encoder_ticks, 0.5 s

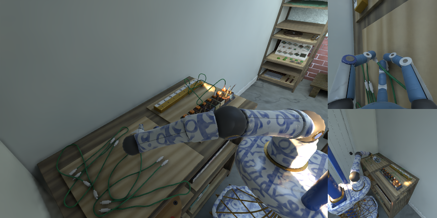R joints -62 67 -29 59 -24 63 -73, 596 323 887, 53 -53 -66, -47 47 -75, 17, tips 0 -26 147, 10 5 146, -10 6 147. Torso joints 522. Base. Camera 96 661 1537, 55 -55 -63, -72 -69 -3
1342,2808,1717,2723,1770,2766,1213,17,0,-26,147,10,5,146,-10,6,147,522,0,0,2048

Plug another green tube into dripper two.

1316,2760,1707,2852,1718,2624,1198,17,0,-26,146,10,6,146,-11,6,147,522,0,0,2048
